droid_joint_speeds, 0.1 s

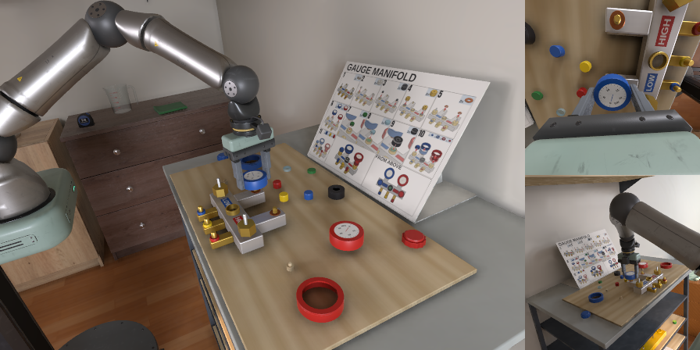R joints -13 55 -57 89 50 63 26, 574 -217 73, 0 0 -100, -99 -15 0, 63. Torso joints 505. Camera 349 -864 439, 32 83 -46, 91 -41 -11

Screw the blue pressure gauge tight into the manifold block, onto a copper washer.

[-0.16, 0.23, -0.37, 0.00, 0.35, 0.23, 1.97, 0.52, -0.002]
